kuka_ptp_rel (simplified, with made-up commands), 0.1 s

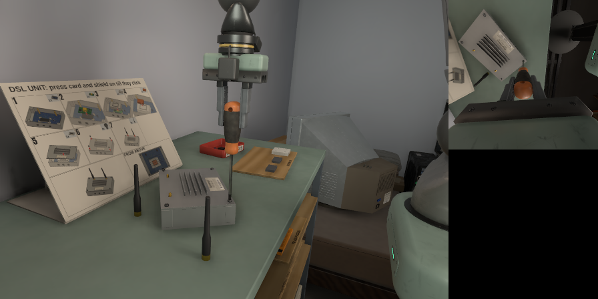R joints -1 10 17 111 -3 59 107, 448 127 217, -1 0 -100, -100 -5 1, 31. Torso joints 476. Base. Camera 228 651 322, 39 -88 -28, -91 -42 4

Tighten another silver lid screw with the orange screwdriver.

PTP_REL {A1 0.79, A2 -0.10, A3 0.83, A4 -0.07, A5 -0.24, A6 0.01, A7 10.94}
GRIP(21.8)
